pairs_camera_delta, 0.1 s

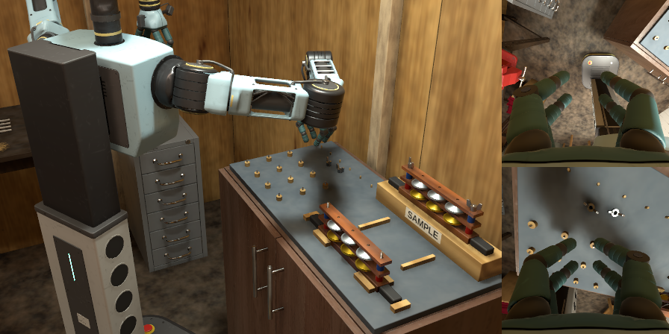R 185 -83 1616, 1 89 46, 71 32 -63, 22, tips 18 -19 131, 19 19 131, -19 19 131, -19 -19 131. L -282 -333 1662, 2 88 48, 82 26 -52, 40, tips 18 28 131, 19 -28 131, -19 -28 131, -19 28 131. Base. Camera 831, -2 -88 -48

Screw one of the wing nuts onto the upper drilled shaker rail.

R: position x=+29 y=+10 z=-1 rotation rx=-0.3 ry=-26.8 rz=-14.5 grip=+1 thumb thumb_x=+0 thumb_y=+0 thumb_z=+0 index index_x=+0 index_y=+0 index_z=+0 middle middle_x=+0 middle_y=+0 middle_z=+0 ring ring_x=+0 ring_y=+0 ring_z=+0 | L: position x=+0 y=+0 z=+0 rotation rx=-0.1 ry=+0.0 rz=+0.0 index index_x=+0 index_y=+0 index_z=+0 middle middle_x=+0 middle_y=+0 middle_z=+0 ring ring_x=+0 ring_y=+1 ring_z=+0 | base forward=+0 left=+0 turn_left=+0.0
